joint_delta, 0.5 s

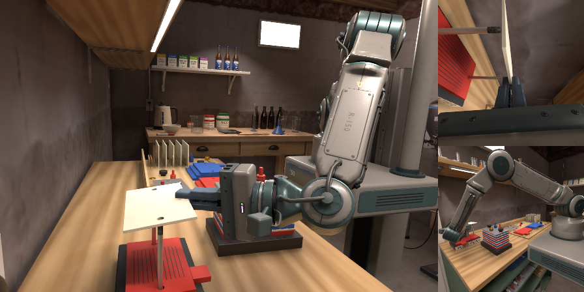R joints -59 60 -13 88 -83 75 52, 607 313 1012, 82 -56 -9, 11 0 99, 3. Torso joints 591. Base. Camera 680 757 1180, -28 -95 -17, -96 27 4

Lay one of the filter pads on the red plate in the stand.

R500519497498493497521497 B500500500
